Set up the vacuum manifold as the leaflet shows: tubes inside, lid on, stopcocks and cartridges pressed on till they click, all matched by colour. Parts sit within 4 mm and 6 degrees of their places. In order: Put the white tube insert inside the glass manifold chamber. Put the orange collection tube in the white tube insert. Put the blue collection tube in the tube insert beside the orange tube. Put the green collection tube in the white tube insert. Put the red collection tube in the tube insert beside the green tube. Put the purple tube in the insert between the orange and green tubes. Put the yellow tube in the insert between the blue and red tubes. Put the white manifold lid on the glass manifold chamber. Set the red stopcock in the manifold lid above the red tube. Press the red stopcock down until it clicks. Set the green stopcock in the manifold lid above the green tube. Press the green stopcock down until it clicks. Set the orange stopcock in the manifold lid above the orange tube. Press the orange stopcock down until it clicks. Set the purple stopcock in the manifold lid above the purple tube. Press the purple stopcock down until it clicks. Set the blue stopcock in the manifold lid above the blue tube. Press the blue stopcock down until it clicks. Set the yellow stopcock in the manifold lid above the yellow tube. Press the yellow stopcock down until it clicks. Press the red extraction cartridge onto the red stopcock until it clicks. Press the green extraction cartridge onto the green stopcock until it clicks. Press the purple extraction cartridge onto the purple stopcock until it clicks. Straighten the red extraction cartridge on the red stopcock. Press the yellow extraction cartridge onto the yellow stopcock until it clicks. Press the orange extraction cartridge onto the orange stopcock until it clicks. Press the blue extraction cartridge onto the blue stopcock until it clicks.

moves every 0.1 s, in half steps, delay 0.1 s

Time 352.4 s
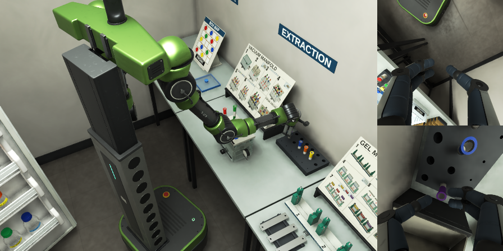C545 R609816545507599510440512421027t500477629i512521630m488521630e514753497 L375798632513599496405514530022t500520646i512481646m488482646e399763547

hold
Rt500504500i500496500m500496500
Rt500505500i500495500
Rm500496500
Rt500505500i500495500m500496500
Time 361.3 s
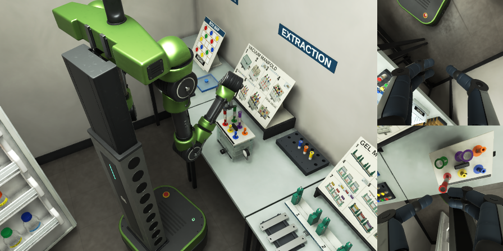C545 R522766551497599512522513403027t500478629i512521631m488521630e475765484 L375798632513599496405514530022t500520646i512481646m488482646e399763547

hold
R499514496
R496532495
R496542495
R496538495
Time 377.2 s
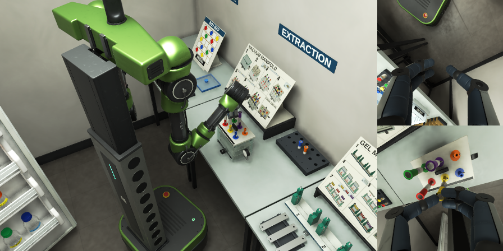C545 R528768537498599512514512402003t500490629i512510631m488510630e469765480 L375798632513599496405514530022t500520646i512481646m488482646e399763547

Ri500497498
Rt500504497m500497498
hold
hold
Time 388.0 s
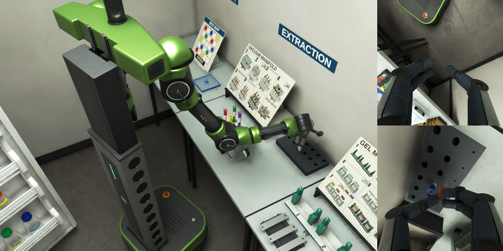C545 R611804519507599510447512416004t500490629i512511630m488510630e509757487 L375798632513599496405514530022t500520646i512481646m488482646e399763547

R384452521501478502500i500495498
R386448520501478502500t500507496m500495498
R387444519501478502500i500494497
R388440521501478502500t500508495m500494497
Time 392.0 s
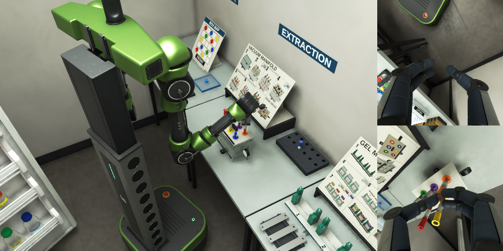C545 R545774531505598519489520403004t500489627i512510628m488509628e469765481 L374798632513599496405514530022t500520646i512481646m488482646e399763547

R501526497t500522484i500484492m500484491
R503516497t500524482i500482491m500482490
R503506497i500482490
R503498497
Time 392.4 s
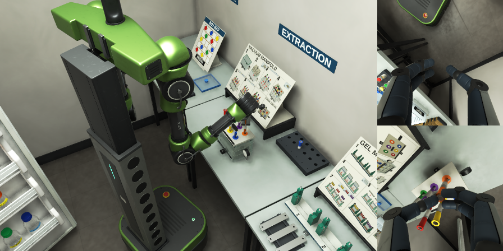C545 R545774531504598519489519403004t500489627i512510628m488509629e470765481 L375798632513599496405514530022t500520646i512481646m488482646e399764547

R501496497
Rt500523483i500483490m500483490
Rt500521484i500484490m500484490
Rt500519487i500486492m500486492
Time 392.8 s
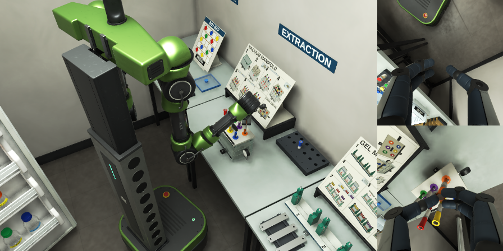C545 R546773530503598518489518402003t500489628i512510630m488510630e471765481 L375798632513599496405514530022t500520646i512481646m488482646e399764547

Rt500516489i500488493m500488493
Rt500515490i500489494m500489494
Rt500513491i500490494m500490494
Rt500512493i500491495m500491495
Rt500511493i500492495m500492495
Rt500508496i500494497m500494497
Rt500503498i500498499m500498499
Rt500499500i500501500m500501500
Rt500498500i500502500m500502500
Rt500496500i500504500m500504500
Rt500495500i500505500m500505500
Rt500490500i500509500m500510500
Rt500492501i500508501
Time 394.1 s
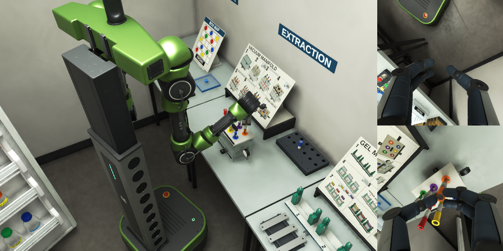C545 R546773530503598518489518402012t500485629i512514630m488514630e471765481 L375798632513599496405514530022t500520646i512481646m488482646e399763547

Rt500494501
hold
hold
Ri500501500
R498496501
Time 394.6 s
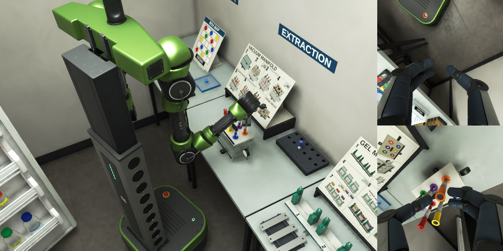C545 R546773530503598518489518402026t500478629i512521631m488521630e471765481 L375798632513599496405514530022t500520646i512481646m488482646e399763547

R500474500
R506456500500502500500
R539468496498508501500
R576500492498516501500
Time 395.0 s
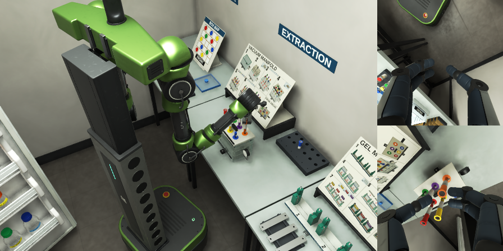C545 R548768531503598518487518402027t500478629i512521631m488521630e475765483 L375798632513599496405514530022t500520646i512481646m488482646e399763547

R602532491498520501500
R610548492498522501500
R612556492498522501500
R610558491498524501500
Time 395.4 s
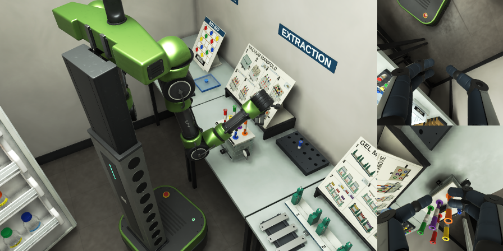C545 R567775529504599516474517405027t500478629i512521631m488521630e486763485 L375798632513599496405514530022t500520646i512481646m488482646e399763547

R610560491497524499500
R608562491497524499500
R608564491497522499500
R606564492497522499500
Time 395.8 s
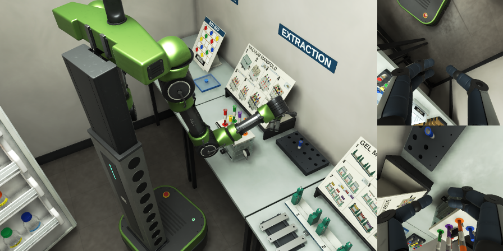C545 R587787528505599514461515409027t500478629i512521631m488521630e497761487 L375798632513599496405514530022t500520646i512481646m488482646e399763547

R606566492497522499500
R604566493497524499500
R602568493497524499500
R594566494497522499500
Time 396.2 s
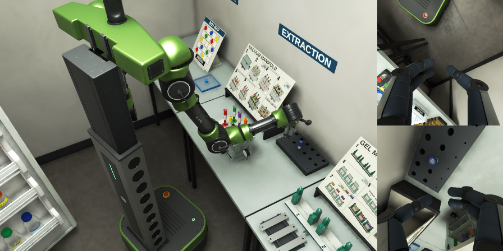C545 R607799527506599512448513415027t500478629i512522631m488521630e510756489 L375798632513599496405514530022t500520646i512481646m488482646e399763547

R574560493497518499500
R551550494497514499500
R526530496
hold
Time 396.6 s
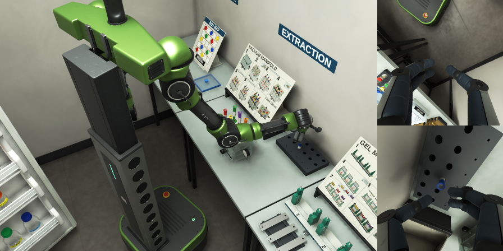C545 R618808526506599510441511420027t500478629i512522631m488521630e519751490 L375798632513599496405514530022t500520646i512481646m488482646e399763547

hold
hold
hold
hold
hold
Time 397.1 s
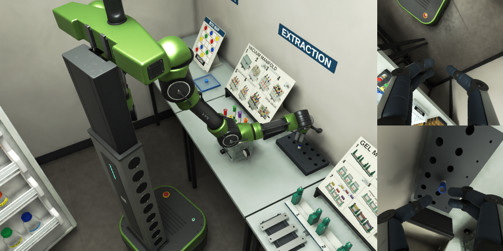C545 R618809526507599509441512420027t500478629i512522631m488521630e519751490 L375798632513599496405514530022t500520646i512481646m488482646e399763547

hold
hold
R498498501
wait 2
R498514501502500499500
R497530499
R497540499
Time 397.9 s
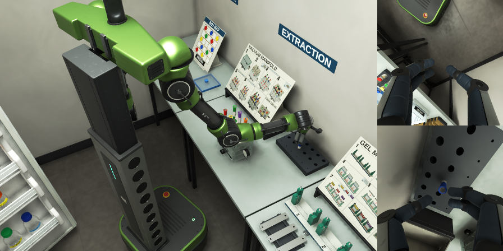C545 R618811526507599510441512421027t500478629i512522631m488521630e519751490 L375798632513599496405514530022t500520646i512481646m488482646e399763547

R497536499
R498524501
hold
hold
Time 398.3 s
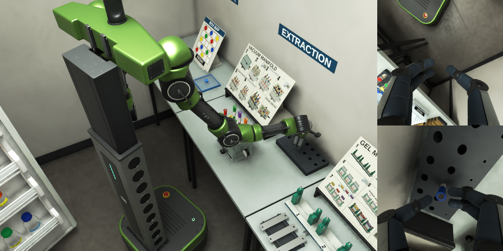C545 R618816526507599510441512421027t500478629i512522631m488521630e519751490 L375798632513599496405514530022t500520646i512481646m488482646e399763547

R497498499
hold
Rt500504500i500496500m500496500
Rt500505500i500495500
Rt500505500i500495500m500495500
Rt500505500i500495500m500495500
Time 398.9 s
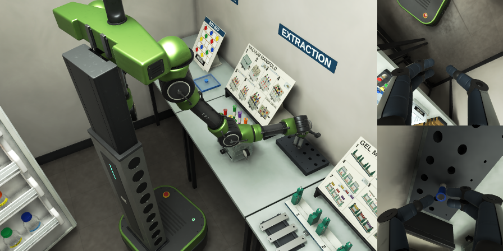C545 R618816526507599510441513421019t500482629i512517631m488518630e519751490 L375798632513599496405514530022t500520646i512481646m488482646e399763547

Rt500505500i500495500m500495500
Rt500505500i500495500m500495500
Rt500505500i500495500m500495500
Rt500505497i500496498m500497499
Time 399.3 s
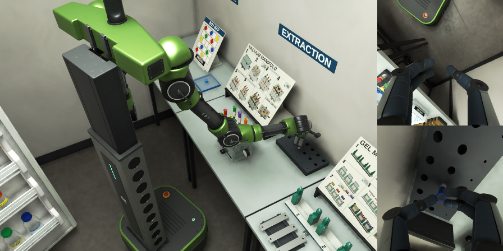C545 R618816526507599510441513421008t500487630i512513631m488512630e519751490 L375798632513599496405514530022t500520646i512481646m488482646e399763547

R497494499t500505496i500496497m500497498
R497474499t500504498i500496498m500498499
R495450498
R474430495500496500500m500498499
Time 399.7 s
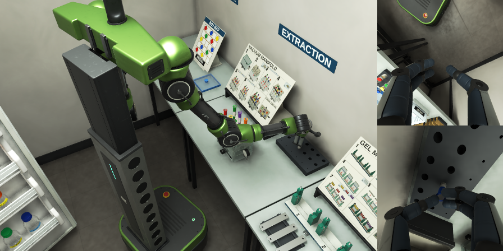C545 R618812526507599510441513421004t500490628i512510630m488511630e518752490 L375798632513599496405514530022t500520646i512481646m488482646e399763547

R447424490500490500500t500503499m500497499
R422424487500486500500t500504498i500497499m500496499
R406426484501482502500t500505497m500496498
R397430483501482502500t500506497i500496498
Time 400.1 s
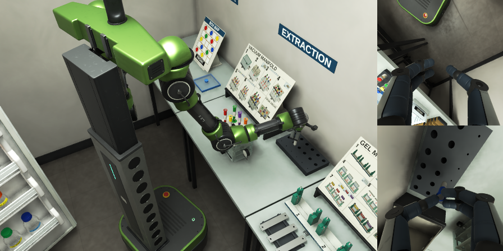C545 R606799524507599511447513416004t500490629i512510630m488511630e508757488 L375798632513599496405514530022t500520646i512481646m488482646e399763547

R394432485501480502500t500506496i500495498m500495497
R393434487500480500500t500507496
R393434487501480502500t500507495m500494497
R391436488499480503500t500508495i500494497
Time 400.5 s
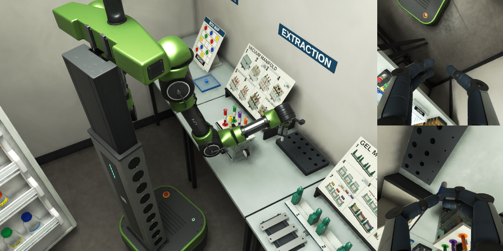C545 R587787522506599512457513411003t500490629i512510630m488511630e495762485 L375798632513599496405514530022t500520646i512481646m488482646e399763547

R391438490499480503500
R390440492501480502500
R389440495501480502500t500507495i500495497
R388442498501480502500t500507496i500495498
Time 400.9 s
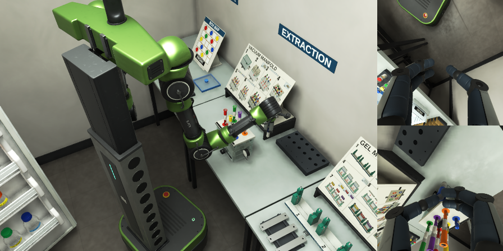C545 R568776520504599512468513406003t500490629i512510630m488511630e485764484 L375798632513599496405514530022t500520646i512481646m488482646e399763547

R387444500501480502500m500495498
R386446505501482502500
R386450509501482502500t500506496
R389462518499480503500
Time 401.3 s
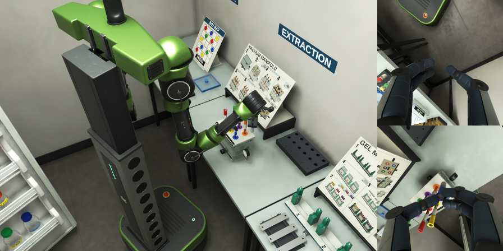C545 R547766521503599513479513403003t500490629i512510631m488511631e474765482 L375798632513599496405514530022t500520646i512481646m488482646e399763547

R398480526499482503500t500505497i500496498
R430508524500486500500m500496498
R463530516
R486530508501496502500t500503498i500498499m500497498
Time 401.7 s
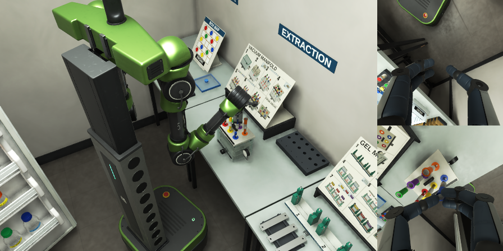C545 R534766525502599512487512402003t500490629i512510631m488511631e465765479 L375798632513599496405514530022t500520646i512481646m488482646e399763547

hold
hold
hold
hold
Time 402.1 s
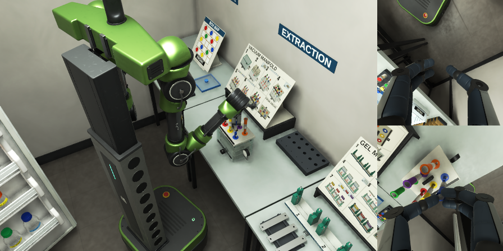C545 R533768525501599512488512401004t500490629i512510631m488510630e463765479 L375798632513599496405514530022t500520646i512481646m488482646e399763547

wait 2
R501506497505500496500
R500514496507500495500
R499518496
R499518498504500499500
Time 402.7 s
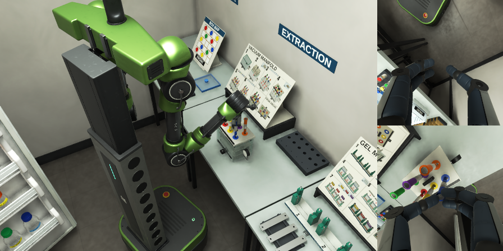C545 R533770525503599515488515402004t500490629i512510631m488510630e460764478 L375798632513599496405514530022t500520646i512481646m488482646e399763547

R499520498
R499522498
R497526499t500505497i500497499m500497499
R497532497t500508496i500495498m500495498
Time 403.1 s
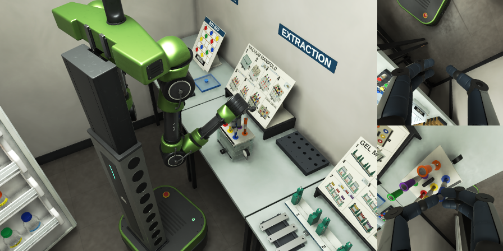C545 R533772525504599516488517402004t500489628i512510630m488510630e458764478 L375798632513599496405514530022t500520646i512481646m488482646e399763547

R499536496498500501500t500511494i500491495m500492496
R499538496t500515491i500488493m500489494
R499538496t500517490i500487493m500487494
R500534496t500520487i500484491m500485492
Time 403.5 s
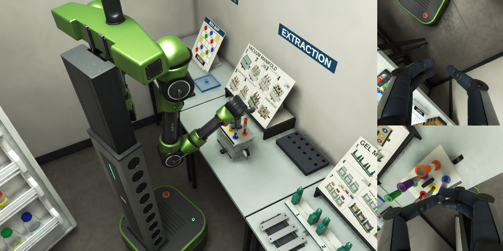C545 R533774525505598517489517402004t500489626i512510629m488510629e456763477 L374798632513599496405514530022t500520646i512481646m488482646e399763547

R503526497t500522485i500483490m500483491
R503514497
R503504497t500522484i500482489m500482490
R503498497t500523484
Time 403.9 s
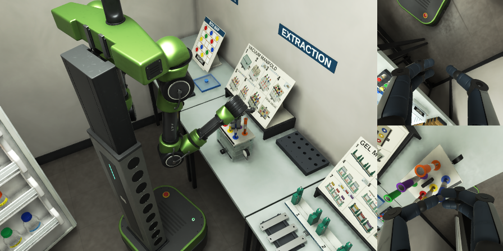C545 R533774525504599516488517402004t500489626i512510629m488510629e457764477 L375798632513599496405514530022t500520646i512481646m488482646e399764547

R501496497t500523483i500481488
hold
Rt500520485i500483489m500483490
Rt500517488i500485491m500485492
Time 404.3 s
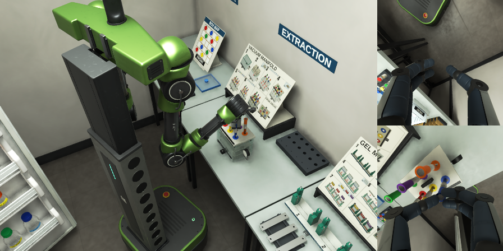C545 R533773525503599516488516402004t500490628i512510631m488511630e458764478 L375798632513599496405514530022t500520646i512481646m488482646e399764547

Rt500514491i500488492m500488493
Rt500511494i500490494m500491495
Rt500509495i500492495m500492496
Rm500493496
Rt500508496i500493496
Rt500507496m500494496
Ri500494496m500494497
Rt500507497
R501502497t500506497m500495497
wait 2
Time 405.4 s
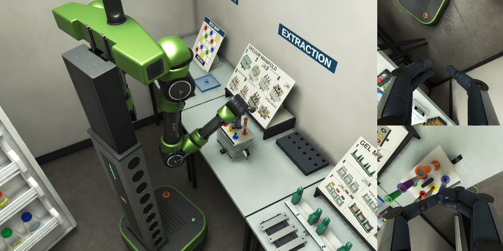C545 R534773525503599516488516402004t500490628i512510631m488510630e458764478 L375798632513599496405514530022t500520646i512481646m488482646e399763547

hold
Rt500503498i500497498m500497498
Rt500500501i500499500m500499500
Rt500498500i500502500m500502500
Rt500497500i500503500m500503500
Rt500495500i500505500m500505500
Rt500491501i500509500m500508500
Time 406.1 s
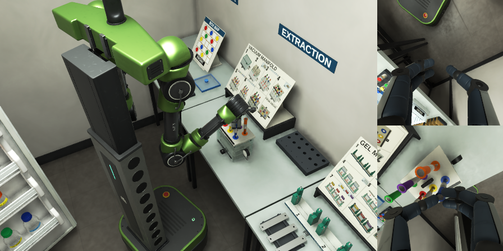C545 R534773525503599516488516402007t500488628i512512631m488512630e458764478 L375798632513599496405514530022t500520646i512481646m488482646e399764547

Rt500488501i500509500m500509500
Rt500491501
Rt500496501
hold
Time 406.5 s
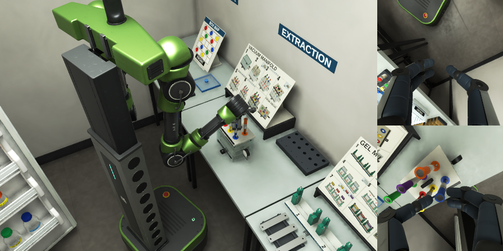C545 R534774525503599516488516402027t500477629i512521631m488521630e458764478 L375798632513599496405514530022t500520646i512481646m488482646e399763547

Rt500501500
Rt500501500
R499486498
R497462499
R508444516499504496500
R523442545495510493500
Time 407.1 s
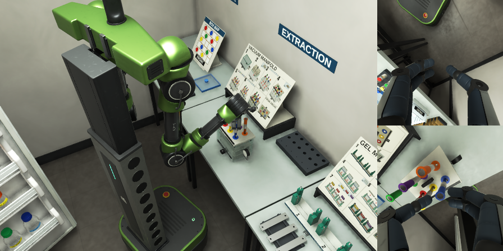C545 R534770525503599516488516402027t500477629i512521631m488522630e462764478 L375798632513599496405514530022t500520646i512481646m488482646e399763547

R537446574492516490500
R542450593489520489500
R536450602489522487500
R529448605489522487500
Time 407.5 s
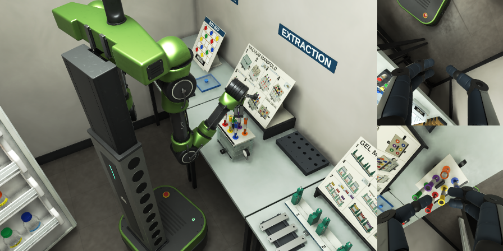C545 R540760538510599509479511403027t500477629i512521631m488522630e478765486 L375798632513599496405514530022t500520646i512481646m488482646e399763547

R510442601489522487500
R487436595489522487500
R457436574488522490500
R428442542488522490500
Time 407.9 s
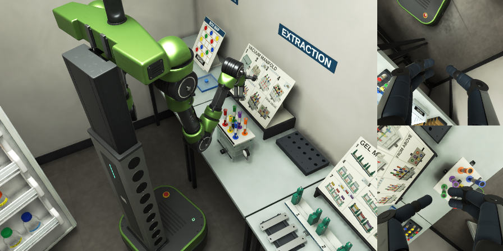C545 R542750556519598499466505406027t500477629i512521631m488522630e488761501 L375798632513599496405514530022t500520646i512481646m488482646e399763547

R419460512488520492500
R426482492491516493500
R450496487494510496500
R476502488
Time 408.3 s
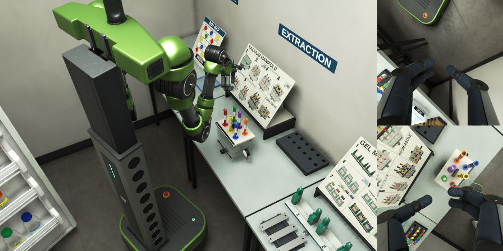C545 R529744559523597490456501410027t500477629i512521631m488522630e484761506 L375798632513599496405514530022t500520646i512481646m488482646e399763547

hold
hold
hold
hold
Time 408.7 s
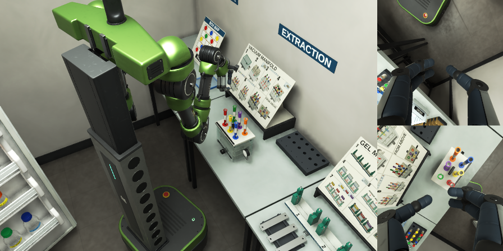C545 R527744558523597489455501411027t500477629i512521631m488522630e483761505 L375798632513599496405514530022t500520646i512481646m488482646e399763547

hold
hold
hold
hold
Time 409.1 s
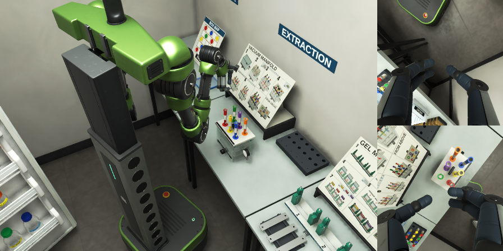C545 R527744558523597489455501411027t500477629i512521631m488522630e483761505 L375798632513599496405514530022t500520646i512481646m488482646e399763547

hold
hold
hold
hold
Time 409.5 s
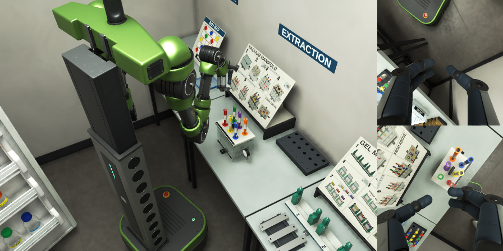C545 R527744558523597489455500411027t500477629i512521631m488522630e483761505 L375798632513599496405514530022t500520646i512481646m488482646e399763547

hold
hold
hold
hold
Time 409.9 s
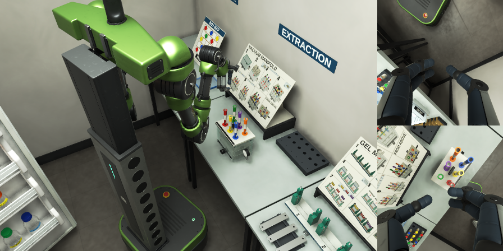C545 R527744558523597489455500411027t500477629i512521631m488522630e483761505 L375798632513599496405514530022t500520646i512481646m488482646e399763547

done
